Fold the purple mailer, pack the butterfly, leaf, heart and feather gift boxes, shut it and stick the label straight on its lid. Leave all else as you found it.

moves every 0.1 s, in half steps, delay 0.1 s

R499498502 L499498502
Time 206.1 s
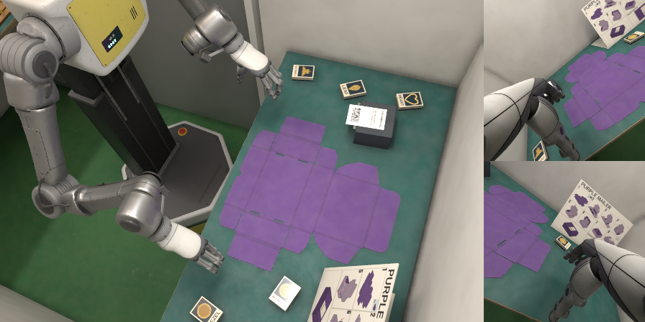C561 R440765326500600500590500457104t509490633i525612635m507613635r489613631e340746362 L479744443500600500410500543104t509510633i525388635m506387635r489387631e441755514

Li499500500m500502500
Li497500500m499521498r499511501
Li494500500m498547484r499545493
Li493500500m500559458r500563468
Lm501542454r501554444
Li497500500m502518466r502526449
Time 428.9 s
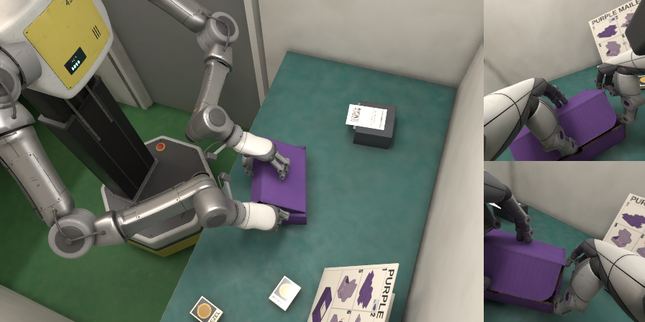C561 R485775355506595530598500480042t512511631i516592632m507547580r489543572e370727328 L486765381513597478401515508075t511498633i526407636m506406635r489456571e450726483

Lt502490500r500501501
Rt500498500 Lt502490501
Lt502489501
Lm501501501
L496510501498500493500t502489500
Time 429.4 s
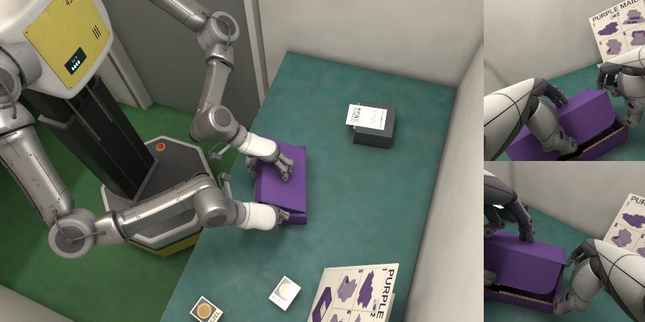C561 R485775355506595530598500480043t512511630i516592632m507547580r489543572e370727328 L487765381512597477401514508073t511495634i526407636m506406635r489457571e450726483

Rt500499501 L491522501498500487500t502489500
L485526502498500493500t502489500m500501500
L482524503501502509500
L477514505503504524500m499504500e505496504
L472504508504508533500m499507500
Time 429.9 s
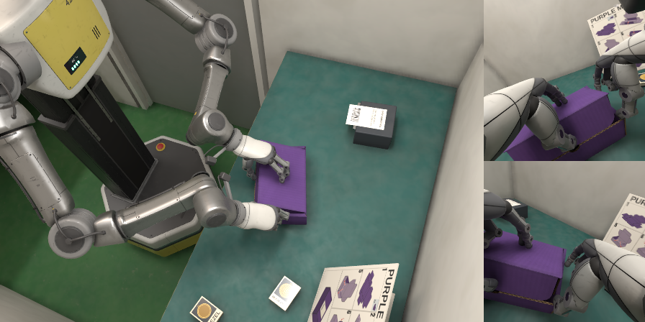C561 R485775355506595530598500480042t512511631i516592632m507547580r489543572e370727328 L484768381514596477402516509069t512488634i526405635m508399635r489457572e449728484

Rt500498501 L462506509506508529500t500497500m498512500
L453508508503504516500t499503500m499514500
L456508507t499507500m499509500
L463512505t499507500
L472516504499500502500t499505500
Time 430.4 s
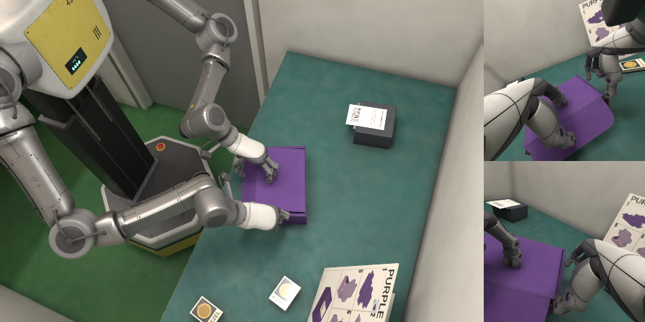C561 R486775355506595530598500480043t512510631i516592632m507547580r489543572e371727327 L474770383498598480401501513063t512487634i526406636m507409635r489457572e448730486

L480518502
L489518503m501500500
Rt500498500 L493520502m501500500e497502501
L495520503
Lm500501502
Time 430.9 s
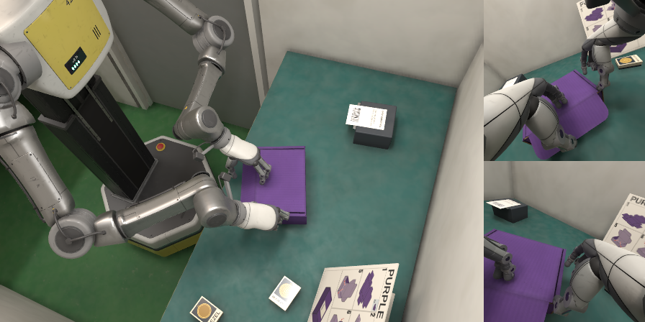C561 R485775355506595530598500480042t512511631i516592632m507547580r489543572e370727328 L470773384499598479401502513068t512491634i526406636m507408634r489457572e445732486

hold
Lm499501503
hold
L498504499m499500504
L499488502501500509500
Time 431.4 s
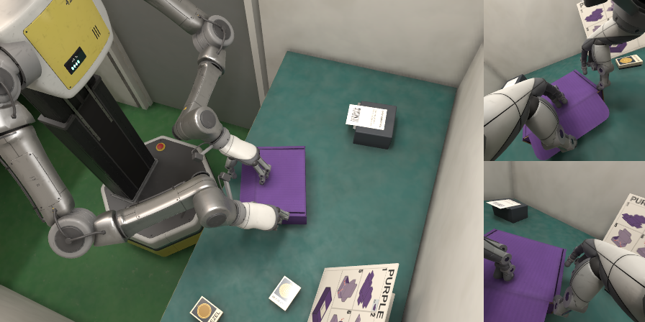C561 R485775355506595530598500480043t512511630i516592632m507547580r489543572e371727328 L470773384500598479401503513068t512492634i526406636m507408634r489457572e445732486

L504470501502500515500m499500503
L508454500502500520500
L510444501502500521500m499500500e526470489
L515442500502500521500m500499499
L520442498502500520500
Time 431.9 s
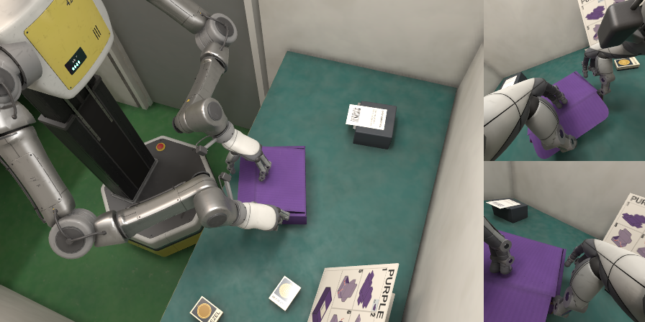C561 R486775355506595530598500480043t512510630i516592632m507547580r489543572e370727328 L470765384488597481401490513068t512492634i526407636m506407638r489457572e449728485

Rt500499501 L524446497502500520500m500499498
L530446499503500518500
L532448498502500513500m500500499
L523464499501500509500
L511484499
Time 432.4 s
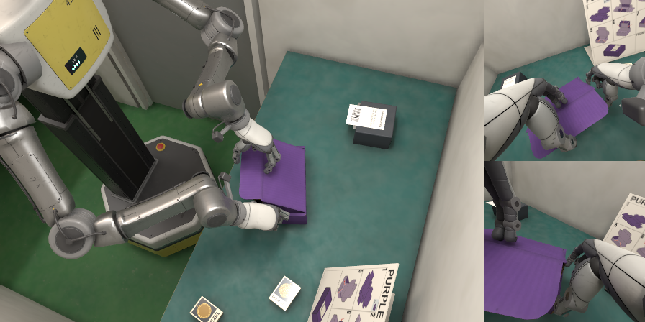C561 R486775355506595530598500480043t512510631i516592632m507547580r489543572e370727328 L477749383471594483404473513069t512492634i526407636m506406635r489457572e455719480

hold
hold
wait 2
L502502501
hold
L501502503
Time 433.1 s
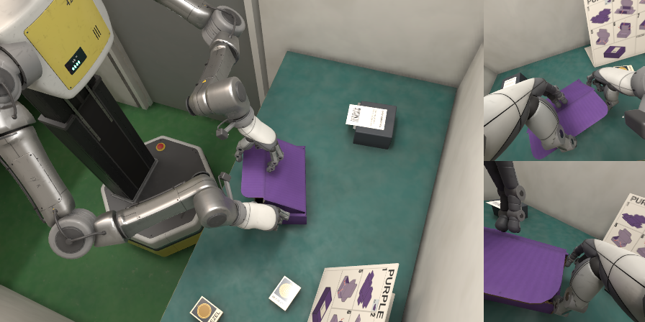C561 R486775355506595530598500480043t512510631i516592632m507547580r489543572e370727328 L478748383471594483405472512069t512492634i526407636m506406635r489457572e456719480

hold
hold
L511512499502496507500
L520522496502492513500
L516524495501492503500
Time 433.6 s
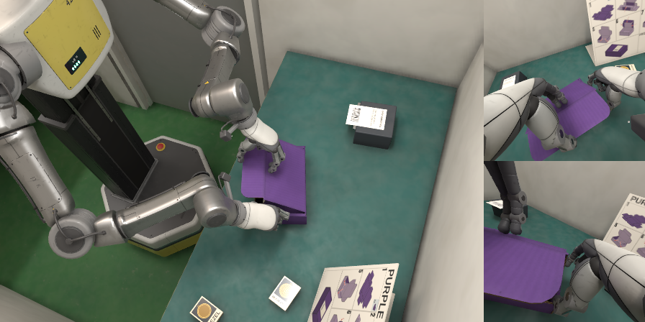C561 R486775355506595530598500480043t512511631i516592632m507547580r489543572e370727328 L479750383468593483405469510069t512492634i526407636m506406635r489457572e455719479

L505518497498494485500m501500500
L497516503498498472500e496512513
Rt500499500 L494518505498500468500e495514517
L495520503496500465500e491518516
L496524501494500465500e487520515
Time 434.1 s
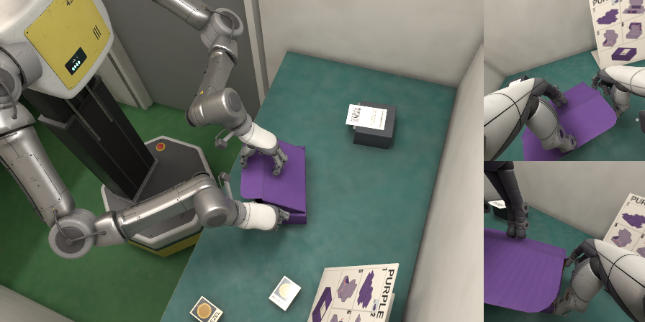C561 R486775355506595530598500480043t512511631i516592632m507547580r489543572e370727327 L481755382486597481401487508069t512492634i526407636m507406635r489457572e454721480

L502526501496500467500
L510530501496500472500
L517532499497500482500
L523528499498500493500t500498500
L528524498499500502500
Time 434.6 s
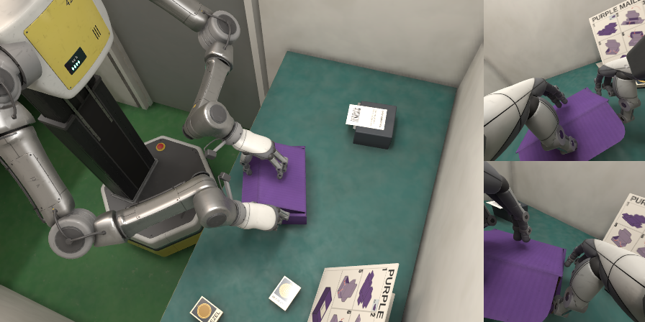C561 R485775355506595530598500480043t512511630i516592632m507547580r489543572e370727328 L484763381509597478401511508073t511496634i526407636m507406635r489457572e451725483

L526524498500500506500t501494500
L513522498499500502500t501493500
Rt500498501 L500522500499500496500t501493500
L491522501498500493500t501492500
L489518503498500493500t501492500e492508504
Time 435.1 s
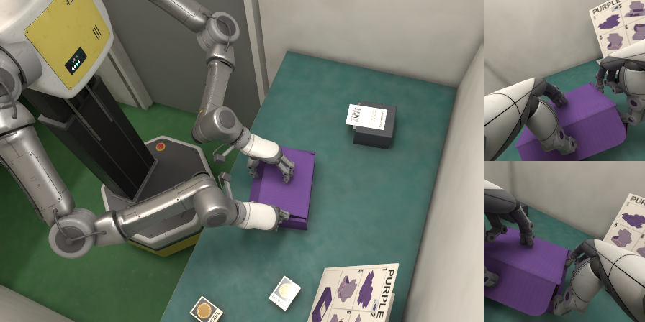C561 R486775355507595530598500480042t512511630i516592632m507547580r489543572e370727328 L487769381509597478401511508072t511494634i526407636m507405635r489457572e449727483

L491512501497500495500t501492500e497504501
L496504501499500497500m499502500
L500502500m499503500
Lm499504500
Rt499497501 L497500501
L484494503500502500500t501495501m500505500
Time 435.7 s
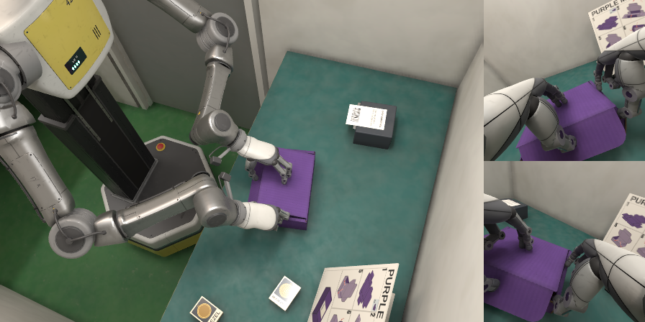C561 R486775355506595530598500480042t512511630i516592632m507547580r489543572e370727328 L486771381512597477401514508070t512491634i526407636m507404635r489457572e449728484

L471488506499504497500
L462486507499504491500
L462492507497502484500t500502500
L474506504495500475500t499505500
L489518503493500468500e486514504
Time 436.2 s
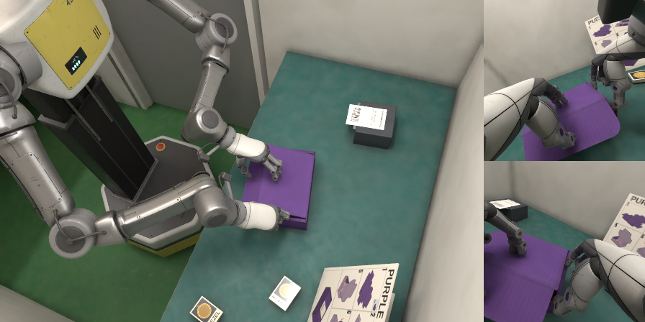C561 R486775355506595530598500480043t512511631i516592632m507547580r489543572e370727328 L479768382518595476403521510063t512487634i526407636m507408635r489457572e447730486

L495520503492500466500m500500499e490510505
L501514503491502468500
L508504500494502473500t500501499m500498500
L515494498495502482500
L522482496499500497500
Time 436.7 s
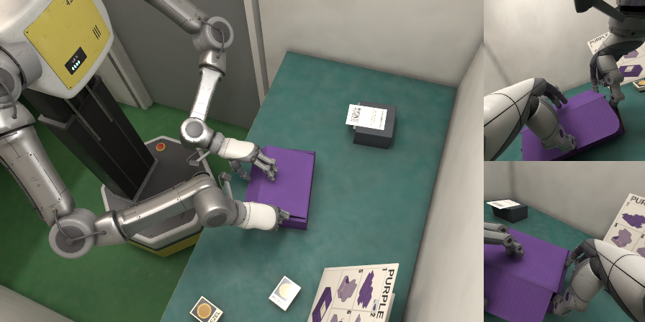C561 R486775355506595530598500480042t512511631i516592632m507547580r489543572e370727328 L480770382545584470413549508070t511493634i526407636m507408635r489457572e445733487

L526476496503500511500
L531476495505498518500t501496500
L530482497506498521500
Ri500499500 L520488498504500514500t501495501
Rt499497501i500499501 L509494499501500504500t501494501
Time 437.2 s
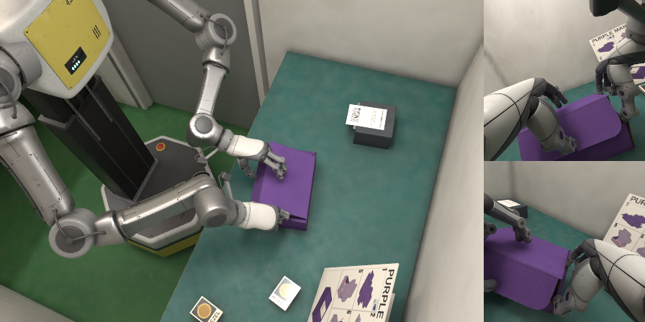C561 R486775355507595530598500480043t512511631i516592632m507547580r489543572e370727328 L486766381536589472408539509072t511495633i526407636m507407635r489457572e448730486

hold
Ri501499501 Lt501493500
hold
Lt501493500
L509498499501502503500e510488501
